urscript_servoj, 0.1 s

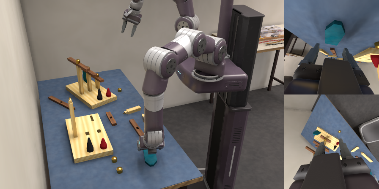R joints 35 14 -9 137 -1 19 76, 353 -396 364, 28 -20 -94, -89 31 -33, 48. L joints 41 66 21 95 49 39 -1, 308 262 51, -2 -65 -76, 100 -2 -1, 78. Torso joints 811. Base. Camera 436 1234 845, -9 -87 -48, -99 10 -1
servoj([0.6147, 0.2406, -0.1599, 2.3827, -0.0108, 0.3306, 1.3184]) # right
rq_move(125) # right
servoj([0.7139, 1.1511, 0.3627, 1.6566, 0.8578, 0.6873, -0.0233]) # left
rq_move(42) # left
set_torso([0.811])
set_base([0.000, 0.000, 0.0000])

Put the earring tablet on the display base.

servoj([0.7112, 1.2301, 0.3629, 1.5847, 0.8591, 0.6802, -0.0326]) # left
set_base([0.000, 0.000, -0.0001])
